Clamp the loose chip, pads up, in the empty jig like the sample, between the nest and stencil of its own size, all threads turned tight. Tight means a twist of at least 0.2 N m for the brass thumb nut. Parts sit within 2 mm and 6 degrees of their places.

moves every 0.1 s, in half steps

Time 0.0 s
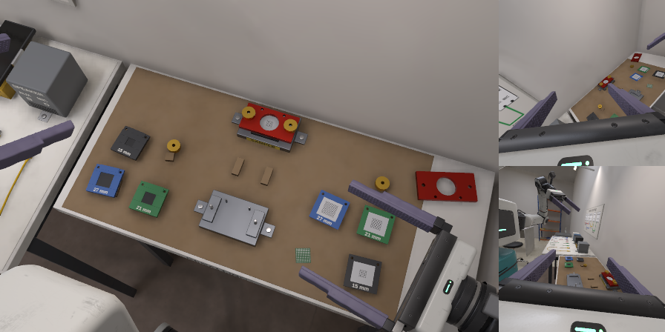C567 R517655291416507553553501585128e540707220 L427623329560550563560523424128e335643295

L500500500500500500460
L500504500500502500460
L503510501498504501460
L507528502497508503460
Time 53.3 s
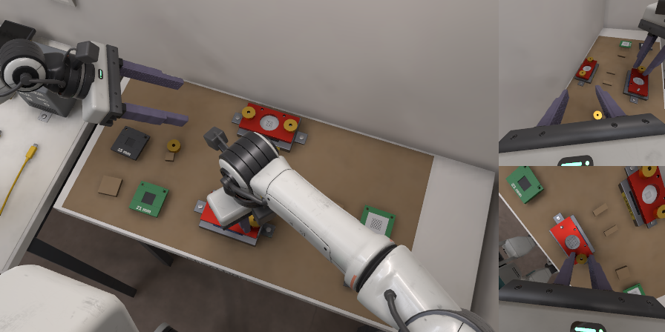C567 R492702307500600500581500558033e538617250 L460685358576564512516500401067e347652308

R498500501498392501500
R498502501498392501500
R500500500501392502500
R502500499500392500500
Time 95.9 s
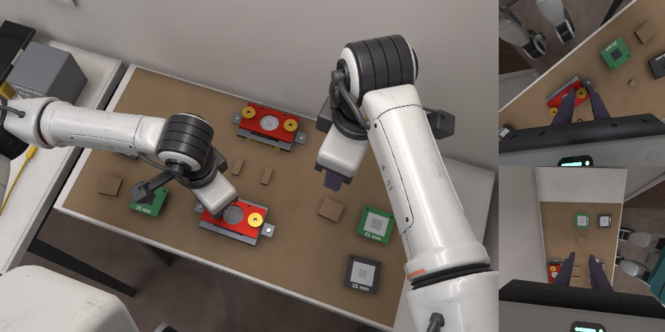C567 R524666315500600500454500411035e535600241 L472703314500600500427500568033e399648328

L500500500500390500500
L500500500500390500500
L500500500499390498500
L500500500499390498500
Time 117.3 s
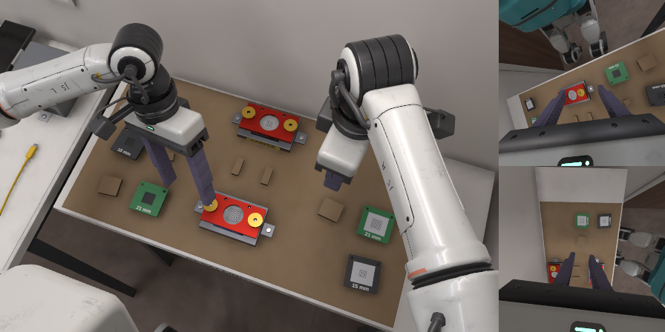C567 R524665315500600500454499411035e535600241 L465686316513592463420531551080e385646327

L491484505478450504500
L491482505477450502500
L489484506477450502500
L489484506478450504500
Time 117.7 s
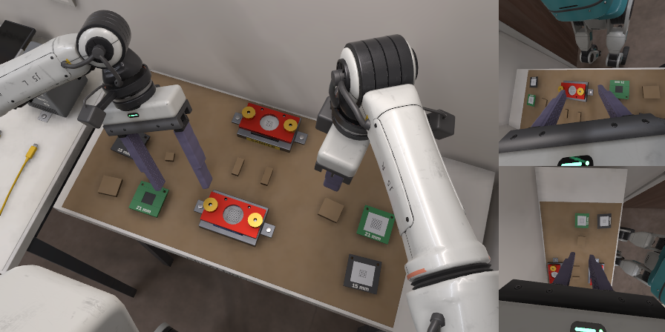C567 R524665315500600500454500411035e535600241 L463682317527585455407535510080e375647324

L492484507478450504500
L492486507477450502500
L491486510477450502500
L491486510478452504500
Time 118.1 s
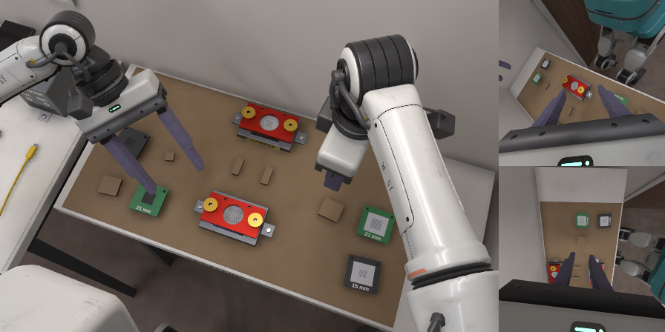C567 R524666315500600500454499411035e535600241 L460679319545577455412529462080e364648320

L491484510476452505500e453490477
L491486512475450503500e451490471
L490486512477450502500e452498469
L490488512478450504500
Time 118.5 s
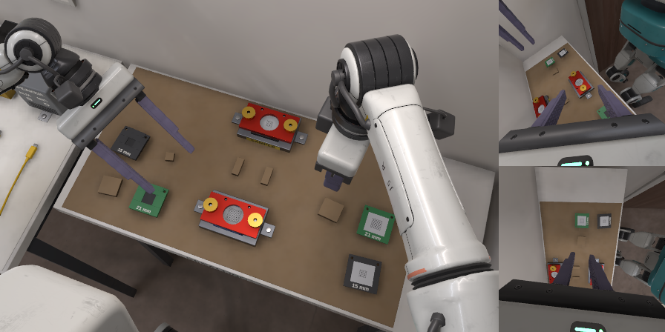C567 R524666315500600499454499411035e535600241 L458675321559571462433517428080e354647314

L490488512478450504500
L490490512480456503500
L491492510484462502500
L494496507490474502500
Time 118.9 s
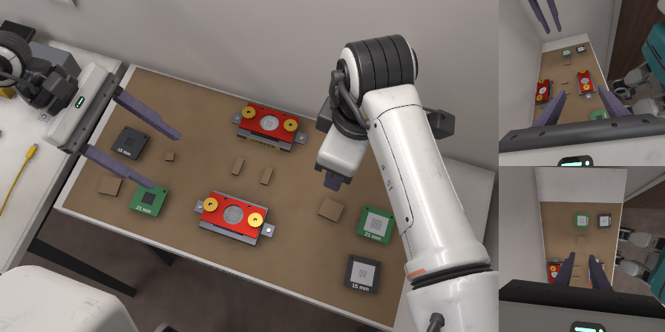C567 R524666315500600499454499411035e535600241 L456673324569567474462503408080e346647307

L497498503494488500500
hold
hold
L500500500500500500500
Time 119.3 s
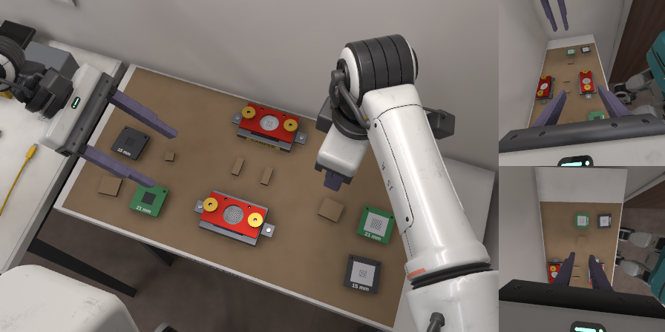C567 R524666315500600499454499411035e535600241 L456673324570567476467500406080e344647306

hold
hold
hold
hold
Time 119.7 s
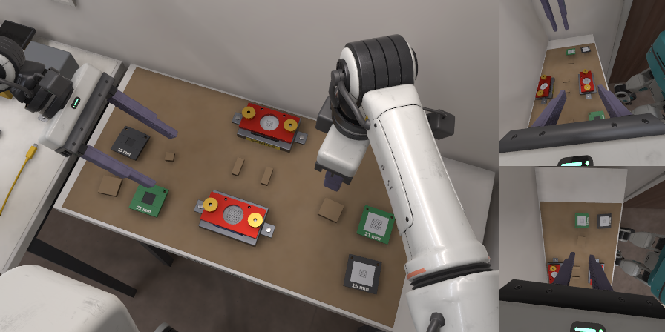C567 R524666315500600500454500411035e535600241 L456673324570567476467500405080e344647306

hold
hold
hold
hold
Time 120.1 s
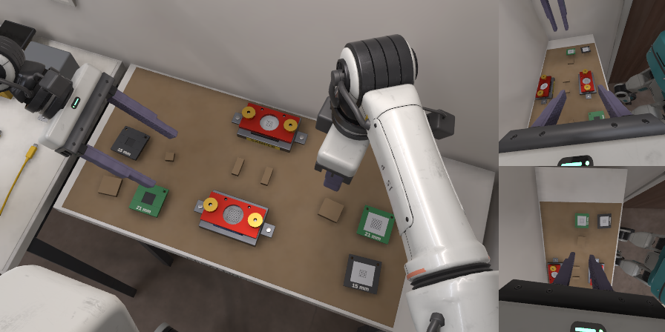C567 R524666315500600500454500411035e535600241 L456673324570567476467500406080e344647306

done
